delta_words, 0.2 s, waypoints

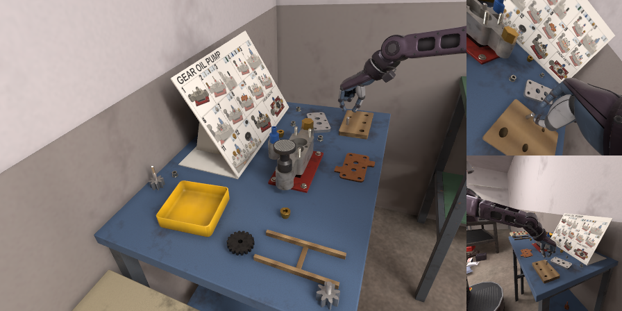R 304 448 842, 0 100 0, -90 0 43, 7, tips 13 25 104, 13 54 105, 6 37 62, -8 34 55, -18 33 50. Base. Camera 518, -6 57 82, 100 10 0

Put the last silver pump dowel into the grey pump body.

R down 1 open 1t500498500i500501500m500500499r500500500l500500500 B500500500
